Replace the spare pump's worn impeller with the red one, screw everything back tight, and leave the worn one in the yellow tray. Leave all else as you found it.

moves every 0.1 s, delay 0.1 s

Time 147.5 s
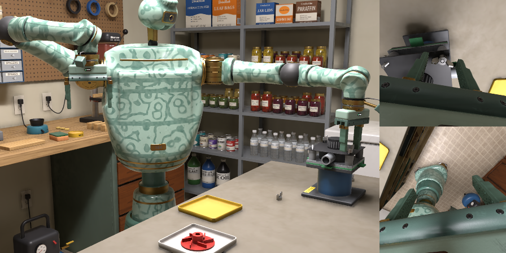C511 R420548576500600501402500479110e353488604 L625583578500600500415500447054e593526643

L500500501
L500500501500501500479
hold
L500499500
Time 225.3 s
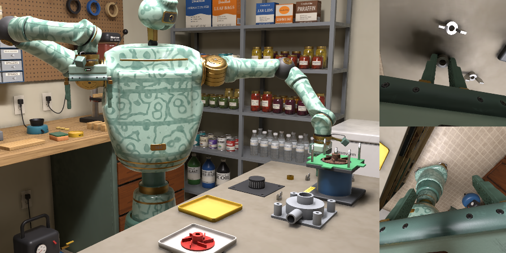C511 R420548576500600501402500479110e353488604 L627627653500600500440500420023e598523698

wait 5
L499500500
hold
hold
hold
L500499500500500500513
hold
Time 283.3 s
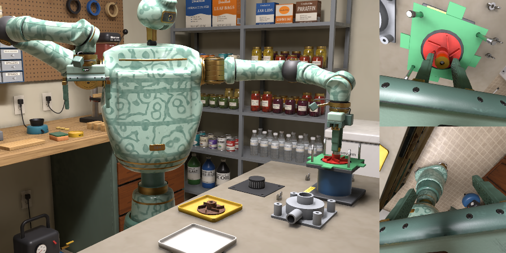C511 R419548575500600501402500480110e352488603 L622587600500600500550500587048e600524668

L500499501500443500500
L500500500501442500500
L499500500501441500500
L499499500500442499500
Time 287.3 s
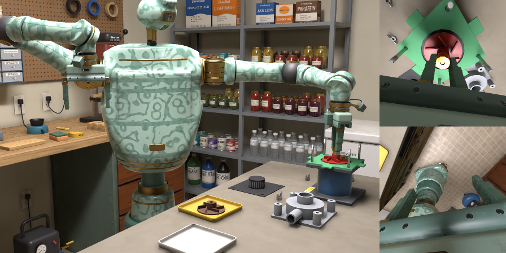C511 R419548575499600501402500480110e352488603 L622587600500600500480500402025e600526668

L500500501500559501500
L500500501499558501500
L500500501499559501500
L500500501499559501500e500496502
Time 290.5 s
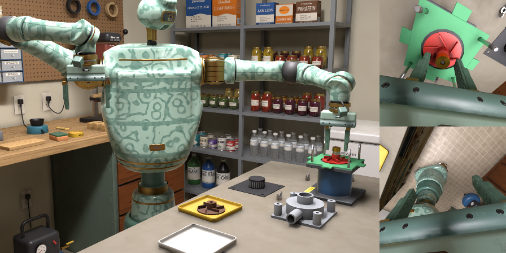C511 R419548575500600501402500480110e352488603 L622588600500600500403500524048e600525668

L500500501501445499500
L500499500500445499500
L499499500500445500500
L499500501501445500500
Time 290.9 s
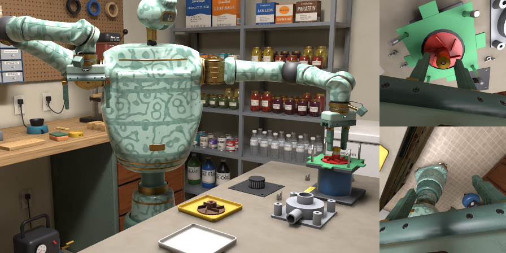C511 R419548575500600501402500480110e352488603 L622588600500600500417500445048e600526668

L500500501501444500500
L500500500500445499500
L500499500500444499500
L500499500501444500500
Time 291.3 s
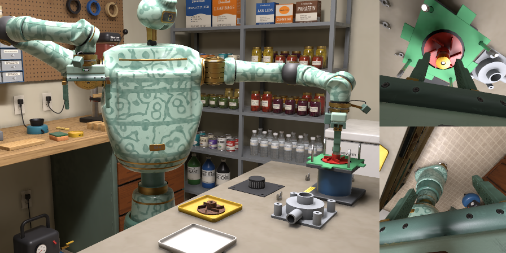C511 R419548575500600501402500480110e352488603 L622588600500600500485500401048e600527669

L500500501501447500467e500497500
L500500500500467500500
hold
hold
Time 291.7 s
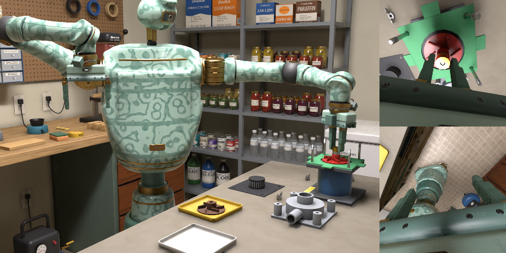C511 R419548575500600501402500480110e352488603 L622588600500600500545500411025e600526668

hold
hold
L499500501500523500500
L499500501500546500500
L499500501500554500500
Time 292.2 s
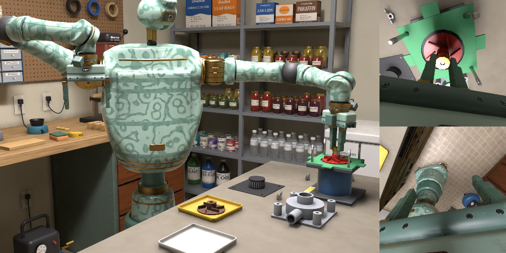C511 R419548575500600501402500480110e352488603 L622588600500600500522500402025e600526668

L499500501500554500500
L499500501499554501500
L499499501499556501500
L500500501499556500500
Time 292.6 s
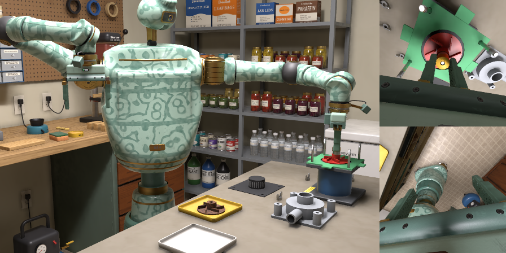C511 R419548575500600501402500480110e352488603 L622588600500600500444500417025e600526668

L500500501499552500500
L500499501499540500500
L500499501499528500500
L500499501500522501500
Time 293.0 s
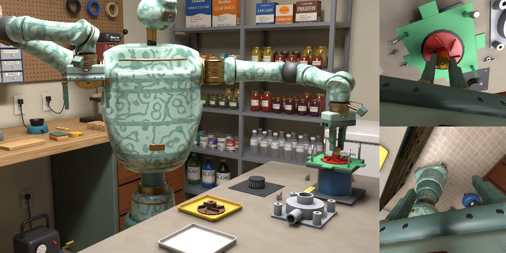C511 R419548575500600501402500480110e352488603 L622588600500600500404500471024e600526668

L500499501500521501500
L500499501499521501500
L500499501499520501500
L500499501499520501500
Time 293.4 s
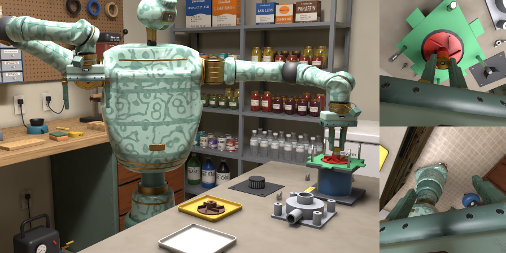C511 R419548575500600501402500480110e352488603 L622588600500600500400500503024e600526668

L500499501500521500500
L500499501500521500500
L500499501500521501500
L500499501500521501500
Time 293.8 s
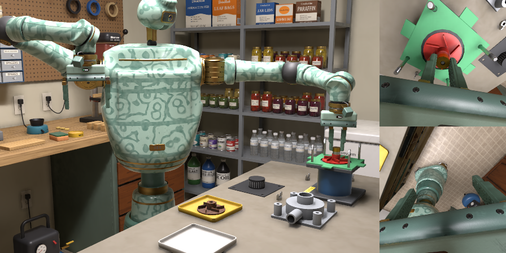C511 R419548575500600501402500480110e352488603 L622588600500600500406500534024e600526668

L500499501500521500500
L500499501499521500500
L500499501499521501500
L500499501500516500500
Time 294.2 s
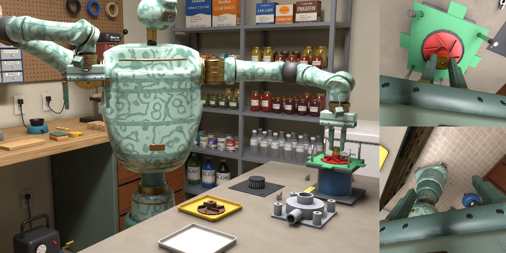C511 R419548575500600501402500480110e352488603 L622588600500600500420500560024e600526668

L500499501500498500500
hold
hold
hold
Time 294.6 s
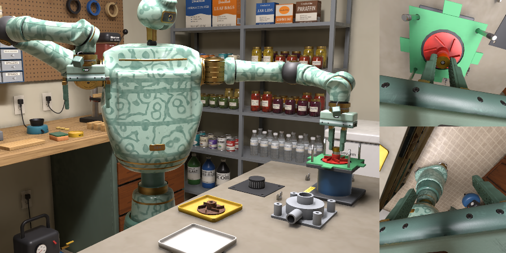C511 R419548575500600501402500480110e352488603 L622588600500600499422501563024e600526669

hold
L500499500500498500514
hold
hold
L499500500
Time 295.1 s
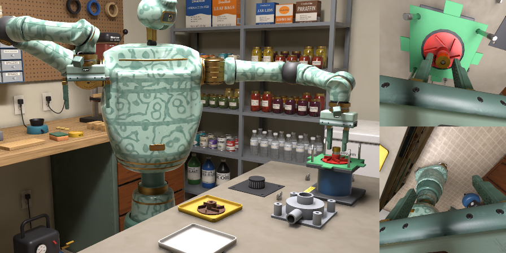C511 R419548575500600501402500480110e352488603 L622588600500600499421501562038e600526668

L499499501
L500493501
L500484500
L497474497500497500500
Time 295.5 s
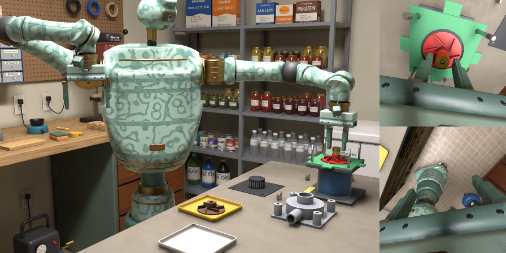C511 R419548575500600501402500480110e352488603 L622586600500600499421500561038e600525669

L494468493500493500530
L484474480501481500500
L473484467501467500500
L467496458501459500500
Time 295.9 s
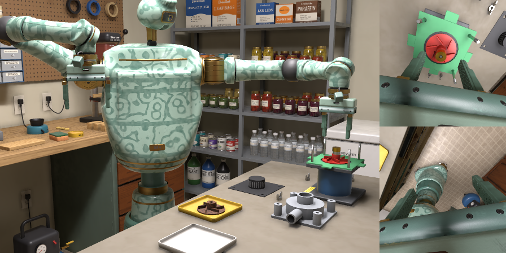C511 R419548575499600501402500480110e352488603 L617574594500600499410500544068e599523662

L465505457501457500500
L465513458501457500500
L466518458500458499500
L468523460500460499500
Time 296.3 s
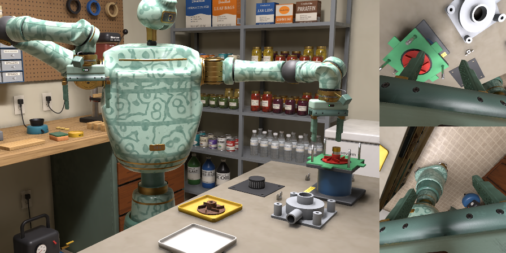C511 R419548575499600501402500480110e352488603 L602578575500600501402500481068e594526645

L469528462500461500500
L472534465500464500500
L475539469499468499500
L482542478499477499500
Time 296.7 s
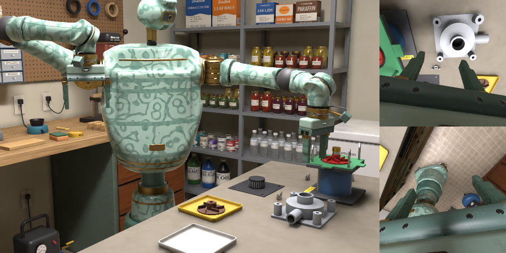C511 R419548575499600501402500480110e352488603 L589591559499600501427500432068e584535629

L488544486499485499500
L495535493499493499500
L499524498499498500500
L501512501
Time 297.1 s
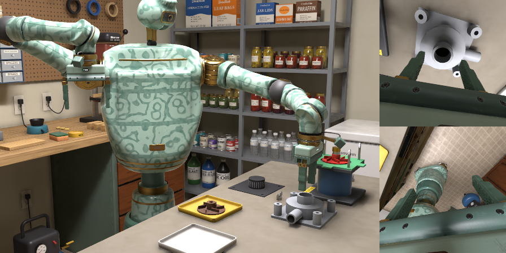C511 R419548575499600501402500480110e352488603 L585607553500600500442500419068e579543624

hold
hold
hold
L499506501
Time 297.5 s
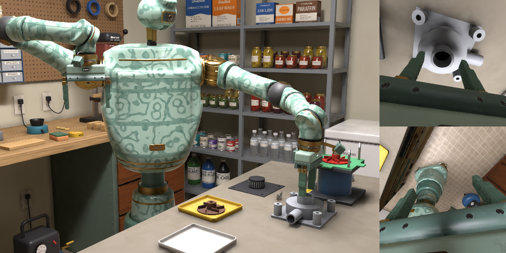C511 R419548575500600501402500480110e352488603 L585609553500600500442500419068e579543625

L498512501
L498514502
L499513501
L500509501
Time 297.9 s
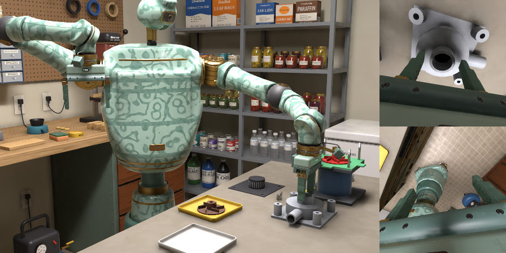C511 R419548575500600501402500480110e352488603 L584614554500600500442500419068e578546625

L500504500500500499500
L500501500
L499500500500500500500
hold
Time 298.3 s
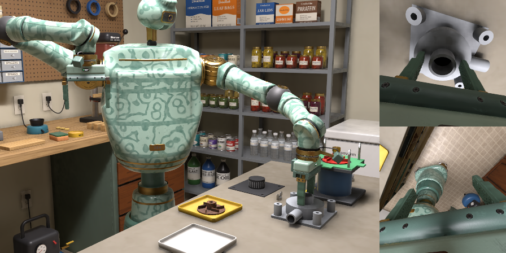C511 R419548575500600501402500480110e352488603 L584616554500600500442500419068e577546624

L500499501500500500467
hold
hold
hold
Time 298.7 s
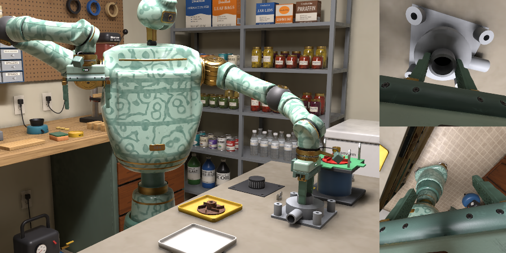C511 R419548575500600501402500480110e352488603 L584616554500600500442500419047e577546625

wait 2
L500492500
L500483500
L500468501
L502455503
